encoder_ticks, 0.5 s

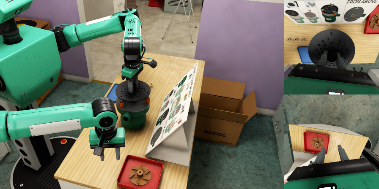R joints 112 33 -109 79 -71 86 -78, 687 -216 179, 1 0 -100, -86 -50 -1, 42. L joints 108 32 -93 94 105 -96 62, 595 126 217, -1 1 -100, -1 -100 -1, 29. Torso joints 604. Base. Camera 1014 -631 873, -34 70 -63, 90 45 1
3319,2424,803,2948,1236,3026,1163,42,3272,2408,991,3118,3247,960,2752,29,604,0,0,2048

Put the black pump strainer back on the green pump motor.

3319,2424,803,2948,1236,3026,1163,42,3262,2409,986,3130,3233,972,2760,0,604,0,0,2048
